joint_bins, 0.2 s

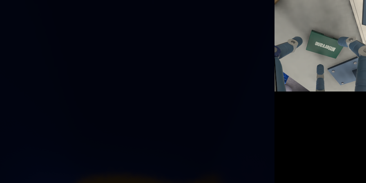R joints 34 64 -45 63 43 69 -4, 403 -491 49, 0 1 -100, 30 -95 -1, 81, tips 0 -49 147, 42 24 147, -42 24 147. Torso joints 475. Base. Camera -169 -25 443, 86 -4 -50, -4 -100 2

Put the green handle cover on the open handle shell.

130 133 130 127 129 124 127 146 128 128 128 128 128 128 128 128 128 128 128 128 128
